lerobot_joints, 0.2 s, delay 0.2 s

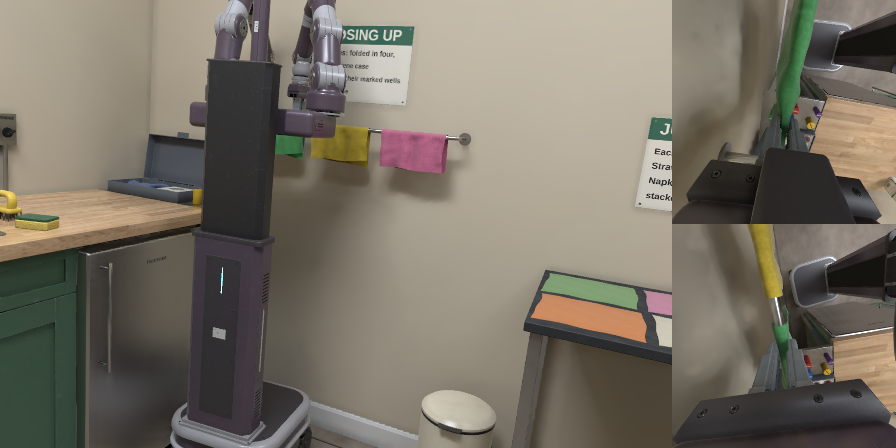R joints -39 18 4 118 0 40 -46, 327 25 1283, 0 0 -100, -100 9 0, 14. L joints 0 8 8 130 0 34 -96, 342 191 1280, 0 0 -100, -100 9 0, 13. Torso joints 985. Base. Camera -1623 -848 1270, 93 32 -18, 34 -94 9
{"right_j1.pos": -38.7, "right_j2.pos": 18.5, "right_j3.pos": 3.8, "right_j4.pos": 118.2, "right_j5.pos": 0.0, "right_j6.pos": 39.8, "right_j7.pos": -46.2, "right_grip.pos": 14, "left_j1.pos": 0.3, "left_j2.pos": 8.0, "left_j3.pos": 8.1, "left_j4.pos": 129.7, "left_j5.pos": 0.1, "left_j6.pos": 34.1, "left_j7.pos": -95.7, "left_grip.pos": 14, "t1.pos": 985.2, "forward.pos": 0.0, "left.pos": 0.0, "turn_left.pos": 0.0}

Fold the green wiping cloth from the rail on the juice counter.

{"right_j1.pos": -38.6, "right_j2.pos": 17.9, "right_j3.pos": 3.2, "right_j4.pos": 117.9, "right_j5.pos": 0.0, "right_j6.pos": 41.3, "right_j7.pos": -46.3, "right_grip.pos": 8, "left_j1.pos": 0.4, "left_j2.pos": 7.3, "left_j3.pos": 7.4, "left_j4.pos": 129.3, "left_j5.pos": 0.2, "left_j6.pos": 36.0, "left_j7.pos": -95.9, "left_grip.pos": 7, "t1.pos": 985.1, "forward.pos": 0.1, "left.pos": 0.0, "turn_left.pos": 0.0}
